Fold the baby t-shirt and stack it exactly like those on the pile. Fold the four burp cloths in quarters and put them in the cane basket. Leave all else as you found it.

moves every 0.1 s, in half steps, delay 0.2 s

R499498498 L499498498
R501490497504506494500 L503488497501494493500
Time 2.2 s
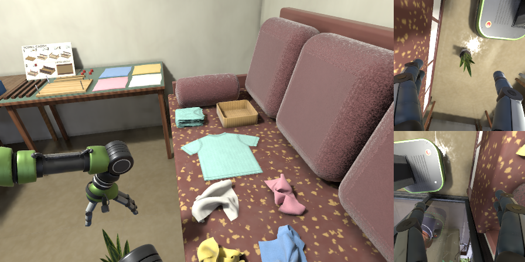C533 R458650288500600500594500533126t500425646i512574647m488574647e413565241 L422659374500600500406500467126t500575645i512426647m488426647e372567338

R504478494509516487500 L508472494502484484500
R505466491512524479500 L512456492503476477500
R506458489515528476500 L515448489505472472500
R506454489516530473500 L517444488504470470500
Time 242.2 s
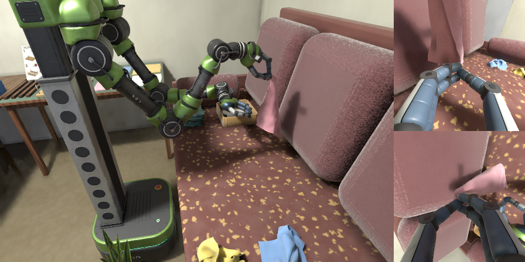C533 R567585483569572510433568472000t500495645i512507647m488502647e465624459 L552635489569514429428500431000t500504643i512496646m488496646e440631550

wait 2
R491494500 L492498506503500488500t500502500m500498500
R487490499 L487496510507500473500t500509501i500493501m500491501
R482488499 L480496514510500460500t500520503i500482502m500481502
R481486497 L478494514511498456500t500524502i500477501m500477501
R481486497 L479494516511498456500i500482500
R481486497 L481496515511498456500
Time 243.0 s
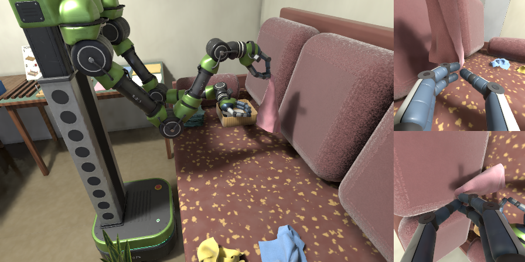C533 R565584482569572510433568472000t500495645i512507647m488502647e464624459 L550634490570507429429513431015t500517645i512486647m488484647e437632551

R481486497 L481496515511500456500t500502500m500497500
R481488497 L479496516511500456500i500499500
R481486497 L479496516511500456500
R481486497 L481494515511498456500m500501500
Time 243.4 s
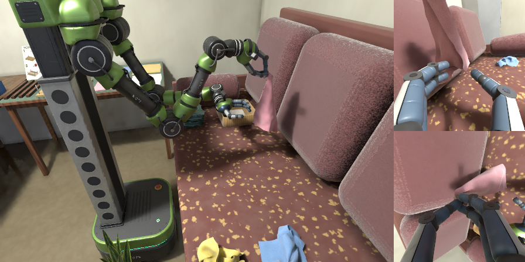C533 R562582482569572510433568472000t500495645i512507647m488502647e464624459 L547633493571493430435534432041t500530645i512472647m488471647e432634552

R481486497 L481496515511498456500t500499500
R481486497 L481496515511498456500
R480486496 L481496515511498457500t500499500i500501500
R480486496 L480496514511498457500
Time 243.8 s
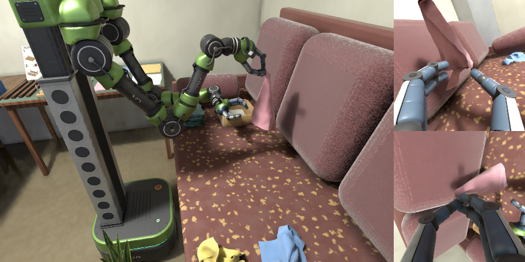C533 R560580482569572510433568472000t500495645i512507647m488502647e465624459 L544632496568480429447553434040t500529645i512472647m488472647e429636553

R481488497 L483498510511494457500
R483488497 L486498504510490458500
R484488498 L491500500509486461500
R484488498 L492500497509484461500
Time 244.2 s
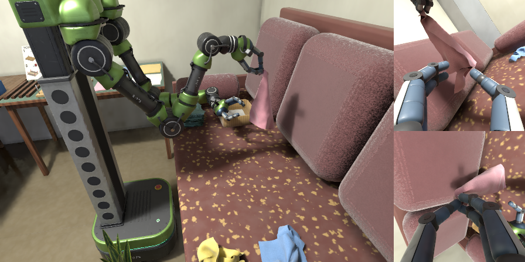C533 R557578481569572510433568472000t500495645i512507647m488502647e465624459 L541632498563469429463568437039t500528645i512473647m488472647e426637553

R484488498 L492500497509484461500
R484488498 L492500497509484461500
R484488498 L492502497507484462500
R483488497 L492502497507484462500
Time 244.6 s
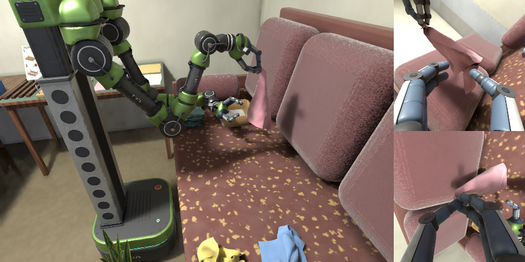C533 R555576481569572510433568472000t500495645i512507647m488502647e465624460 L540632497561458432485577438039t500528645i512473647m488472647e423638553

R483488497 L493502499507484462500
R483488497 L493500499509484461500
R484488498 L493500499509484461500
R484488498 L492500497509482461500
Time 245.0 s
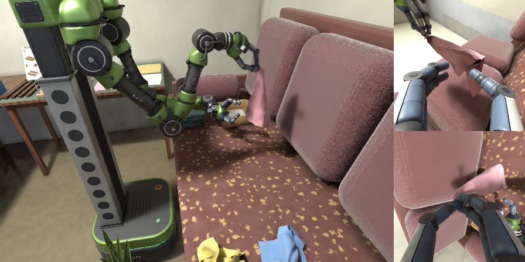C533 R553575480569572510433568472000t500495645i512507647m488502647e465623460 L539632497556448436507580441039t500528645i512473647m488472647e421638552

R484490498 L492502497507482462500
R486490498 L493502499508484464500
R488492499 L495502498506488475500
hold
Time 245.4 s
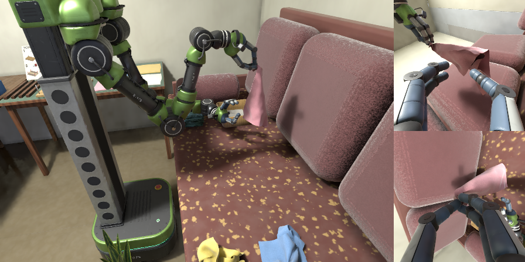C533 R550573480569572510433568472000t500495645i512507647m488502647e466623460 L538632497550439438530579446039t500528645i512473647m488472647e420638551

hold
L498498501499500498500
hold
L498498501
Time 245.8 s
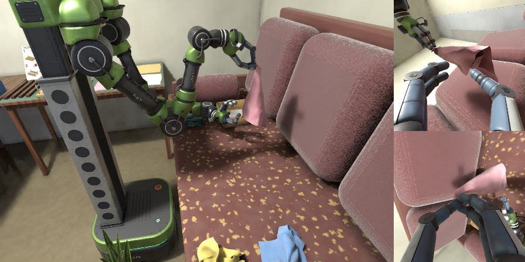C533 R550572480569572510433568472000t500495645i512507647m488502647e466623460 L538632496547436439539577449039t500528645i512473647m488472647e420638551

hold
hold
hold
hold
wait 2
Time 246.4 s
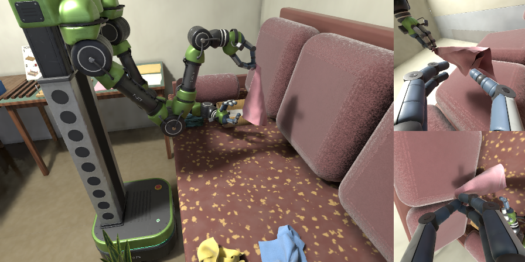C533 R550572480569572510433568472000t500495645i512507647m488502647e466623460 L538632497546436439539577449039t500528645i512473647m488472647e421638551

hold
hold
hold
hold
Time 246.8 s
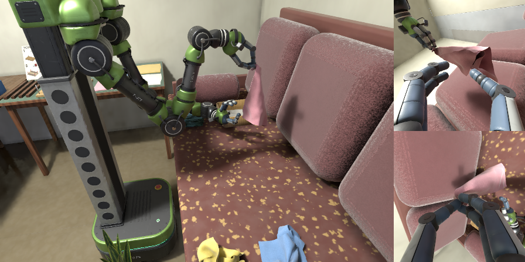C533 R550572480569572510433568472000t500495645i512507647m488502647e466623460 L538632497546436439539577449039t500528645i512473647m488472647e421638551

hold
hold
hold
hold
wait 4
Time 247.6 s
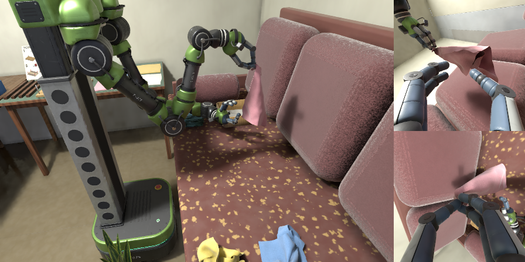C533 R550572480569572510433568472000t500495645i512507647m488502647e466623460 L538632497546436439539577449039t500528645i512473647m488472647e421638551

hold
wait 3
R499502498494494496500 L499498503498504510500t500499500i500502500m500503500
R502504495489488494500 L499496507496508521500t500498499m500503499
R502508490485484491500 L500496509494512529500t500494499i500505499m500506499
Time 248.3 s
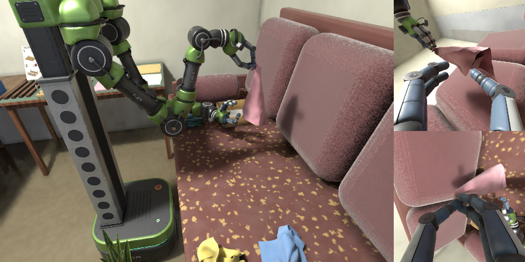C533 R550572480569572510433568472000t500495645i512507647m488502647e466623460 L538632497547436439538577449038t500528645i512473647m488472647e421638551

R502508490483482492500 L500498509493514534500t500499500i500502500m500502500
R503508488482482490500 L502498510493514534500t500496499i500504499m500504499
R504508489482482490500 L502498510493514534500t500501501i500498500m500498500
R504508489482482490500 L502496510493514534500
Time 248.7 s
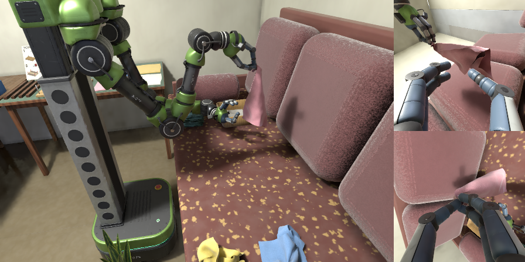C533 R550574479570570510438568460000t500495645i512507647m488502647e464625457 L538632498552442438522580444031t500525645i512477646m488477646e420639552

R504510489481482491500 L501496508493514534500t500502501
R504508489481482491500 L502496510493514534500
R504508489481482491500 L502498510493514534500
R504508489482482490500 L500498511493514532500
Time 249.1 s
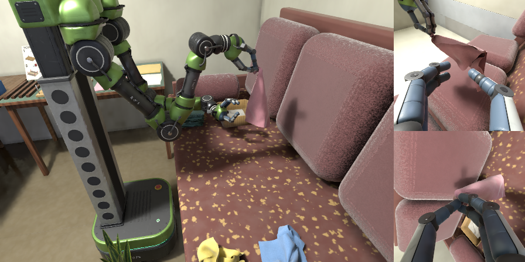C533 R551575477573568510446566447000t500495645i512507647m488502647e463626454 L539632499558450435502580440033t500526645i512475646m488475646e420638553

R504508489482482490500 L502496510494514531500
R504508489480482489500 L502496510493514532500
R504508489480482489500 L502496510493516534500
R504508489481480491500 L502496510493516534500
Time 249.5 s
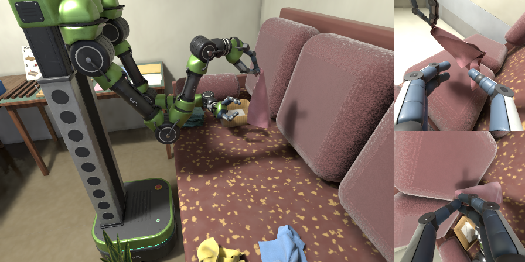C533 R553577475575565511455562436000t500495645i512507647m488502647e461627452 L540632501561459433483577438034t500526645i512475646m488475646e422638554

R504508489482482490500 L502496510493514534500
R504508489482482490500 L503496507493512534500
R503508492481484491500 L503496503493508534500
R503508492481486491500 L503496501493508534500
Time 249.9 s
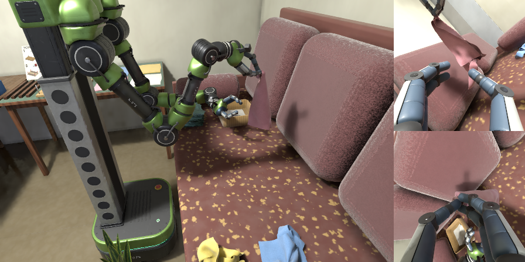C533 R554578473578562512466557425000t500495645i512507647m488502647e460628449 L541632502563468429464569437034t500526645i512475646m488475646e426637554

R501506493481486491500 L504498498493506534500
R501506493481486491500 L504496500493506534500
R503506492481486493500 L504496500493506534500
R503506492481486493500 L504496500494506536500
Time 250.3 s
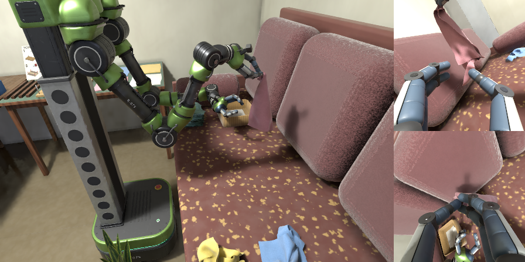C533 R554580472579560512474551418000t500495645i512507647m488502647e460628448 L541632503565476427451560437034t500526645i512475646m488475646e427636555

R503506492481486491500 L504496500494506536500
R503508492481486491500 L504496500494504536500
R503508492481486491500 L504496500493504534500
R503506492482486490500 L506496499493506534500
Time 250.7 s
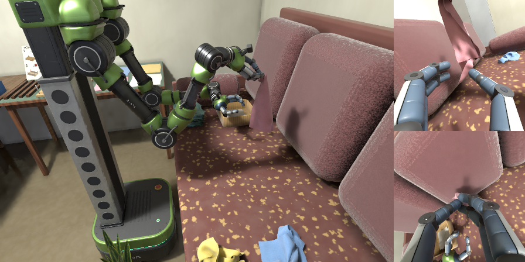C533 R555581471581557512484541410000t500495645i512507647m488502647e460628447 L543632502566488426437545437034t500526645i512475646m488475646e431635555

R503506492481488491500 L506498499493506534500
R501506493481488491500 L506498499493506534500
R501506493481486491500 L504496500493506534500
R501508493481486493500 L505496502493506534500
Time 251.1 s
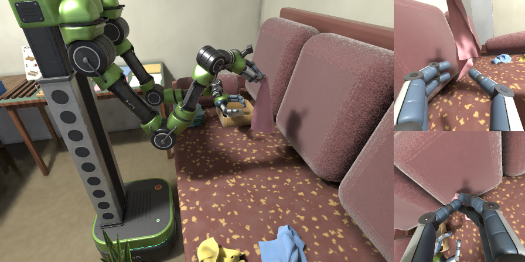C533 R556582470583555512492533406000t500495645i512507647m488502647e460629446 L544632502565497424429531437034t500526645i512475646m488475646e433634555

R503506492481486493500 L505496502494506536500
R503506492481486491500 L506496499494504536500
R504506494482486490500 L506496499495504533500
L504496498495504524500
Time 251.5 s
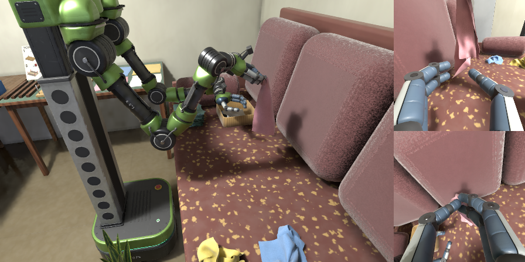C533 R557584468584552513501522402000t500495645i512507647m488502646e460628444 L545632502562508422422512439034t500526645i512475646m488475646e438632555

R499502498 L500496500
R497500499497498499500
R497498499
hold
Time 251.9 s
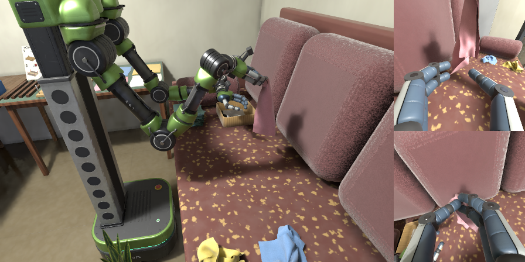C533 R558584467586550514507516401000t500495645i512507647m488502646e460629444 L546632502559515421420500440034t500526645i512475646m488475646e440631556

hold
hold
hold
hold
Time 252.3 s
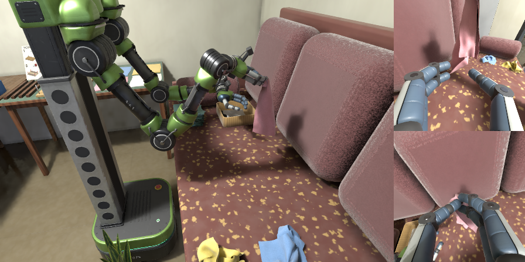C533 R558584467585550514507515401000t500495645i512507647m488502646e460628444 L546632502559515421420500440034t500526645i512475646m488475646e440631556

hold
hold
hold
hold
hold
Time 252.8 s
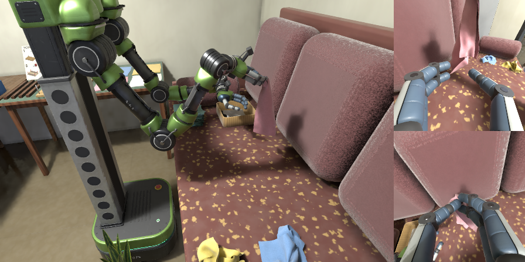C533 R558584467585550514507515401000t500495645i512506647m488502646e460628444 L546631502559515421420500440034t500526645i512475646m488475646e440631556

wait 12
L510498484500506500500
L525496469500512500500
L537494455500518500500
L539496451500520500500
L539494450500520500500
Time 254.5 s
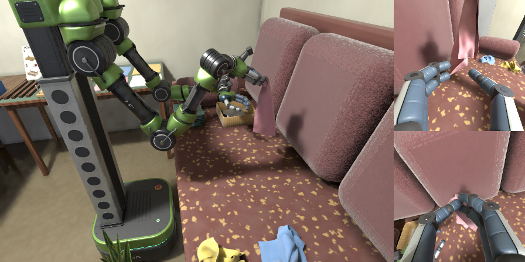C533 R557584467586550514507515401000t500495645i512506647m488502646e460628444 L548631499556514418418500443034t500526645i512475646m488475646e443629555

L537494450500520500500
L531496453
L523500454
L518502457
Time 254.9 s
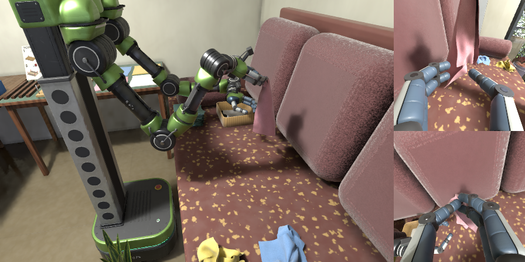C533 R558584467585550514507515401000t500495645i512506647m488502646e460628444 L555631491546514413412500453034t500526645i512475646m488475646e456620552

L517504459
L517504459
L516504462
L510502474
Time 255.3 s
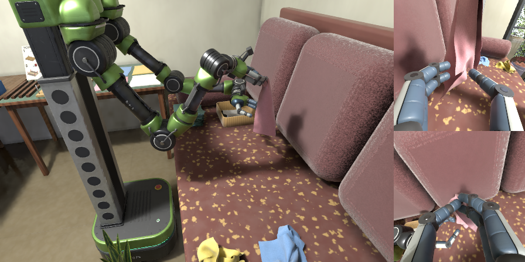C533 R558584467585550514507515401000t500495645i512506647m488502646e460628444 L558632484545514412411500455034t500526645i512475646m488475646e462614549

L504500485
hold
hold
hold
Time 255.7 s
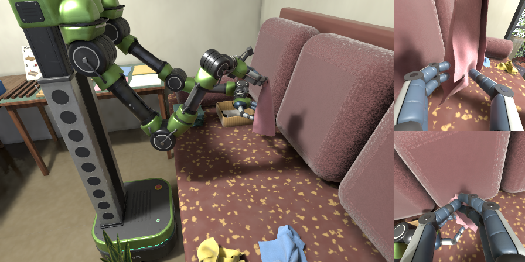C533 R558584467585550514507515401000t500495645i512506647m488502646e460628444 L560632479545514412411500455034t500526645i512475646m488475646e466611547

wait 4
L497496503
hold
hold
hold
Lt500496500i500503500m500503500
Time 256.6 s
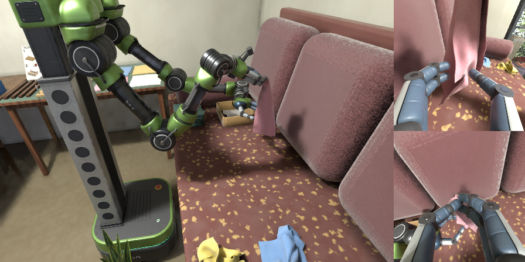C533 R558584467585550514507515401000t500495645i512506647m488502646e460628444 L560632480545514412411500455034t500526645i512475646m488475646e466611547

Lt500495500i500504500m500504500
Lt500495500i500504500m500504500
Lt500495500i500504500m500504500
Lt500495500i500504500m500504500
Lt500495500i500504500m500504500
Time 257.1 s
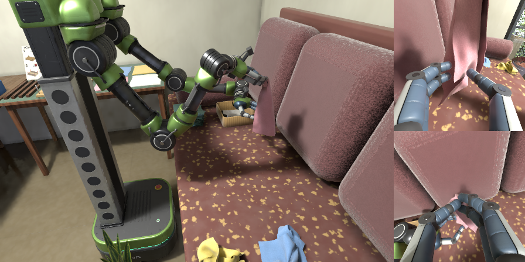C533 R558584467585550514507515401000t500495645i512506647m488502646e460628444 L560632480545514412411500455025t500521645i512479646m488479646e466611547

Lt500495500i500504500m500504500
Lt500495500i500504500m500504500
Lt500495500i500504500m500504500
Lt500495500i500504500m500504500
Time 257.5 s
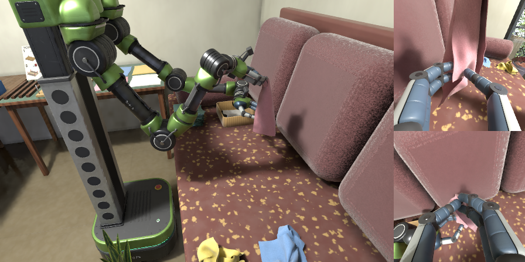C533 R558584467585550514507515401000t500495645i512506647m488502646e460628444 L560632480545514412411500455016t500515645i512483646m488483646e466611547

Lt500495500i500504500m500504500
Lt500495500i500504500m500504500
Lt500495500i500504500m500504500
Lt500495500i500504500m500504500
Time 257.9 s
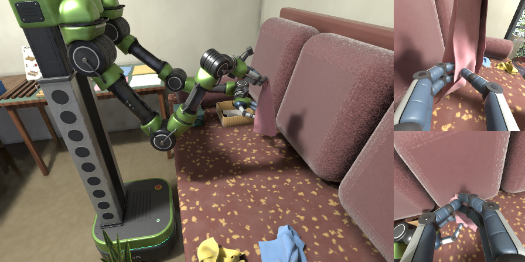C533 R558584467585550514507515401000t500495645i512506647m488502646e460628444 L560632480545514412411500455004t500509645i512488646m488488646e466611547

Lt500495500i500504500m500504500
Li500505500m500505500
Li500506500m500505500
Lt500498499i500507499m500506499
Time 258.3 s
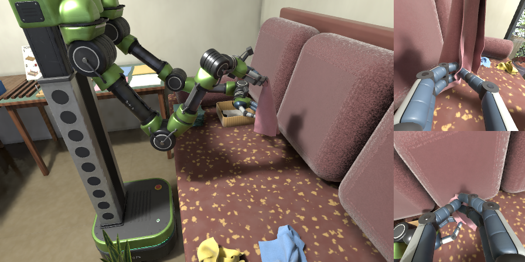C533 R558584467585550514507515401000t500495645i512506647m488502646e460628444 L560632480545514412411500455000t500505646i512491647m488491647e466611547

Li500508499m500507499
Lt500492496i500506497m500506497
Lt500481491i500513494m500513494
Lt500473484i500520489m500519489
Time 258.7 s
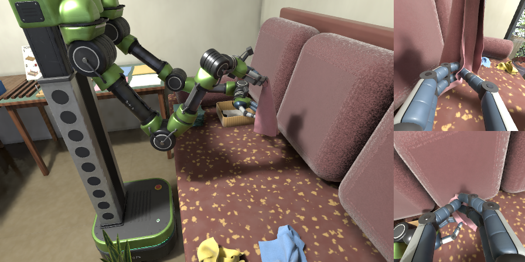C533 R558584467585550514507515401000t500495645i512506647m488502646e460628444 L560632480545514412411500455000t500507647i512494648m488494648e466611547

Lt500471481i500523487m500522488
Lt500472482
hold
hold
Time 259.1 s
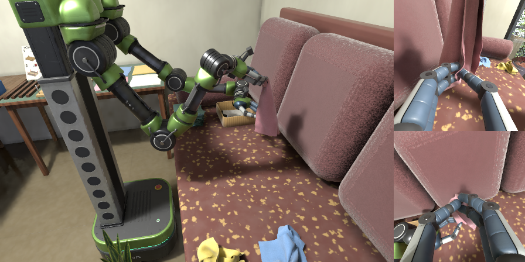C533 R558584467585550514507515401000t500495645i512506647m488502646e460628444 L560632480545514412411500455000t500504646i512494647m488495647e466611547

hold
hold
hold
hold
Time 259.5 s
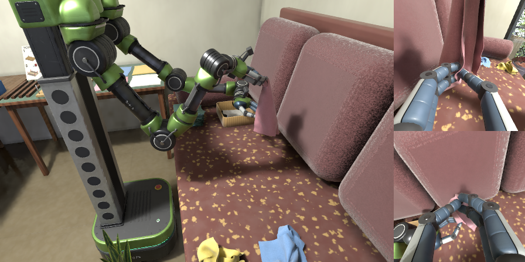C533 R558584467585550514507515401000t500495645i512506647m488502646e460628444 L560632480545514412411500455000t500503646i512494647m488495646e466611547

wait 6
R498500501 L497498503
R501504502497500499500 L494494516503496501500
R503512503496498500500 L492490530505494502500
R503516503494496501500 L489486543506490504500
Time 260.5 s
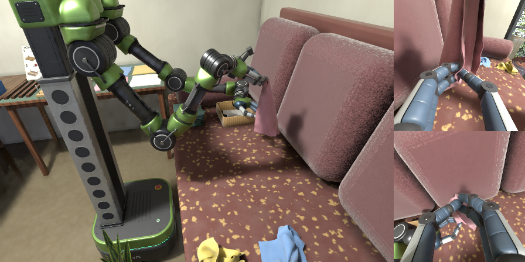C533 R558585467585550514507515401000t500495645i512506647m488502646e460628444 L560632480545514412411500455000t500503646i512494647m488495646e466611547

R503518503492496501500 L489484549506488504500
R505518502492496501500 L488484551506488504500
R506518504492496501500 L491484552506486504500
R507524506489494500500 L490480555510478507500
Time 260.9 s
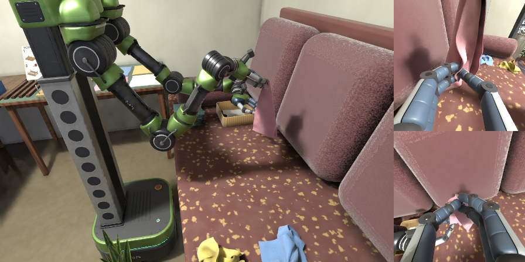C533 R559588467585551513509511401000t500495645i512506647m488502646e459629444 L559630487550519416414500449000t500503646i512494647m488496646e460617550

R509532509487492501500 L489474562511468510500
R509538509487492501500 L488466567514462511500
R509540511486492502500 L489464569515458513500
R511540510486492502500 L489464569515458513500
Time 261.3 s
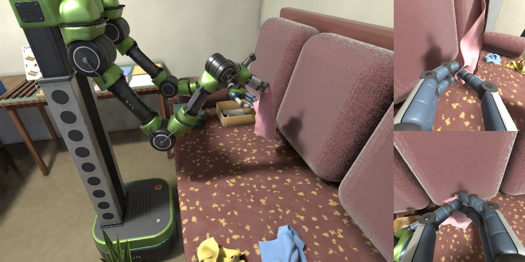C533 R560592468584552513512506401000t500495645i512506647m488502646e459629444 L558627496559526423421500439000t500503646i512494647m488496646e454622552

R511540510486492502500 L491464568513456514500
R511542510487492501500 L494462560511456515500
R511544510487492501500 L496460550508458514500
R509544511487492501500 L499456542508458514500
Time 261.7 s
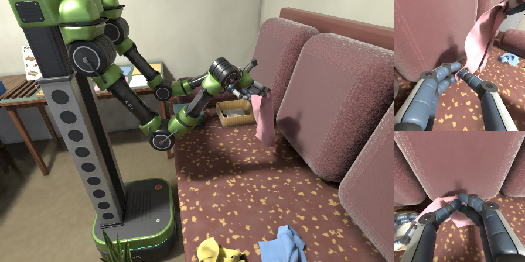C533 R563600470583555513517498401000t500495645i512506647m488502646e458629445 L557621508574538444440500420000t500503646i512494647m488496646e445628554

R509544509488492503500 L500456539508458514500
R509544509490492502500 L500454539507458515500
R509542509490494502500 L499458538506460513500
R506530508 L499468527504472509500
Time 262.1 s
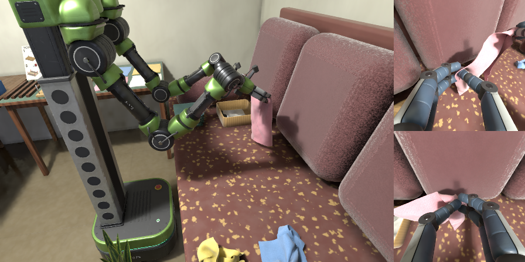C533 R565607472582556513521492403000t500495645i512506647m488502646e457630446 L558615516581546464460500408000t500503646i512494647m488496646e443629554

hold
R501504502498498501500 L498490505i500522488
hold
L498498501500498500500
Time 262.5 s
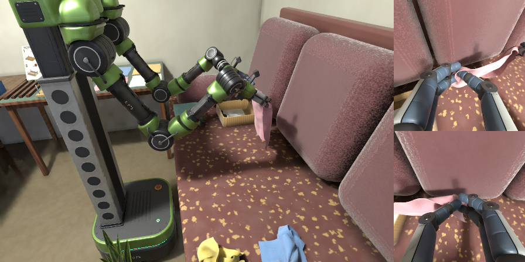C533 R566611473581557513523489403000t500495645i512506647m488502646e456630447 L558611519583550475471500404000t500503646i512494647m488496646e443629553

R497498499
hold
L497498499
hold
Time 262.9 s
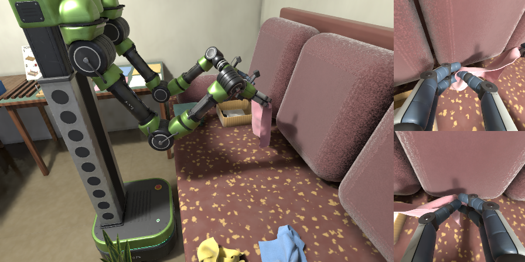C533 R566611472581558513523489403000t500495645i512506647m488502646e457630447 L558611519583550476472500404000t500503646i512494647m488496646e443629553

hold
hold
hold
hold
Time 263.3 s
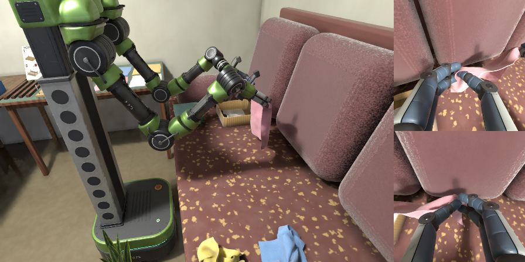C533 R566611472581558513523489403000t500495645i512506647m488502646e457630446 L558611519583550476472500404000t500503646i512494647m488496646e443629553

hold
hold
hold
hold
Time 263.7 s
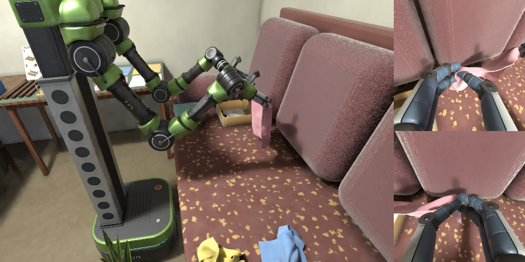C533 R566611472581558513523489403000t500495645i512506647m488502646e457630446 L558611519583550476472500404000t500503646i512494647m488496646e443629553

hold
hold
hold
hold
